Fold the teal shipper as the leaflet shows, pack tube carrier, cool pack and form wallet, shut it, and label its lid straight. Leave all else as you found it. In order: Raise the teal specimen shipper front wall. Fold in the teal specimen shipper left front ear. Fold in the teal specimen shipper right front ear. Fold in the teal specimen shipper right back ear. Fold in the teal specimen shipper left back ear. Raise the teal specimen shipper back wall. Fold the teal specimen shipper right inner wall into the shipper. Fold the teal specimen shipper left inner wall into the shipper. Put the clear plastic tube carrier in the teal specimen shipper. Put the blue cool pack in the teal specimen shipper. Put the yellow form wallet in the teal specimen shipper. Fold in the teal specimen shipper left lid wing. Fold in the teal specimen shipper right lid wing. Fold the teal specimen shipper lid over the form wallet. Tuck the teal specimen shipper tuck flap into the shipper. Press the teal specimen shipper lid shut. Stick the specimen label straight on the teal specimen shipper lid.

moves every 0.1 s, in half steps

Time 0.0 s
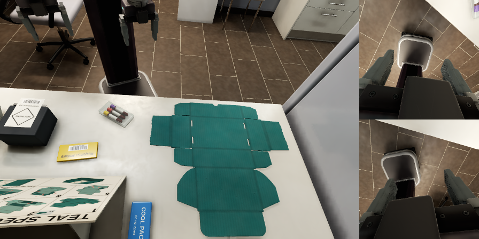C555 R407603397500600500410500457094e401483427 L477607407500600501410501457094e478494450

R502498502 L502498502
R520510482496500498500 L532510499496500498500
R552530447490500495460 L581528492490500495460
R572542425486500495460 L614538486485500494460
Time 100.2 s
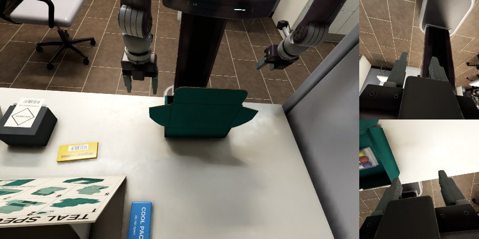C555 R484621359500600499400500500072e489501391 L599618400500588547400501499044e598500392

Re503506508 L500496502e501502508
R500498502e503508510 Le501504514
Re503508512 Le500506516
Re503508512 Le500508516
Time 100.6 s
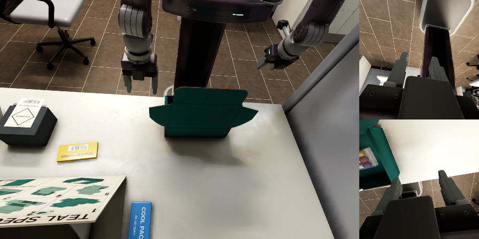C555 R484621358500600499400500500072e489502393 L599618400500589546400501499044e598500395

Re505508513 Le501508514
Re503510512 Le501508514
Re505510513 Le501508514
Re503510512 Le500508516
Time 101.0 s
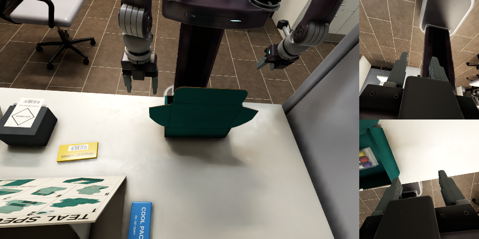C555 R484621359500600499400500500072e490504396 L599618400500589546400501499044e598502399

Re503510512 Le500510516
Re503512512 L500500504e500510516
R500500502e503512512 Le501510514
Re503512512 Le501510514
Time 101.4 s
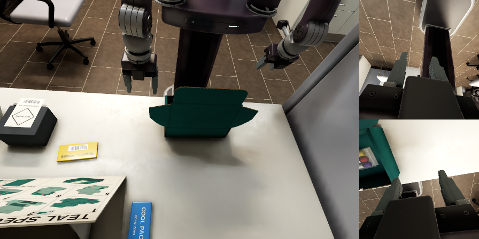C555 R484621359500600499400500500072e490506399 L599618400500589546400501499044e597504402

Re503512510 L502500502e501512514
Re503508506 Le501508508
hold
Re500502498 Le500502498
hold
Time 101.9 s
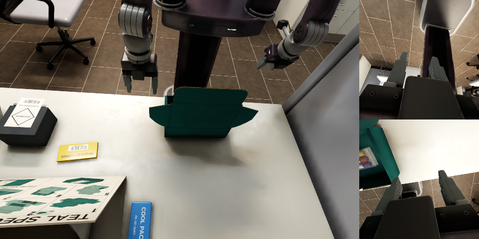C555 R484621358500600499400500500072e491508401 L599618400500588547400501499044e597505405

hold
hold
B506494500
B516485501
B526475502
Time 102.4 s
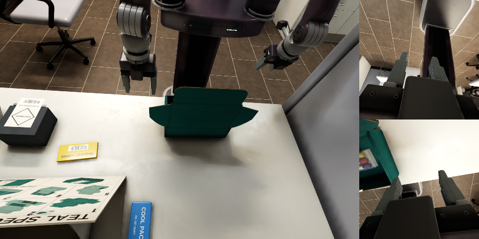C555 R482620356500600499400500499072e488508398 L597618398500589546400500499044e595505402

B534467502
R494504495 B539462501
B541461501
B539463502
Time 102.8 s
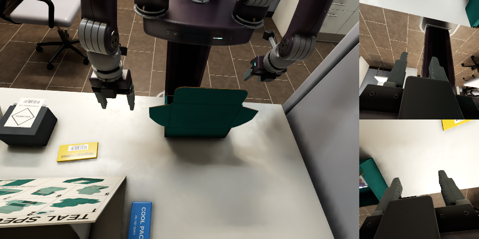C555 R465621338500600499400500499072e472508381 L580618380500588547400501499044e579505385

B534468502
B525476501
B516485500
hold
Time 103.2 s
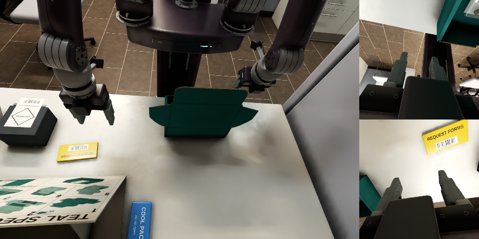C555 R455621327501600500400501499072e462508369 L570618369500588547400501499044e568505374

hold
R540508464492500501500 B500500500
R571522421486500503460
R577530401484500502460
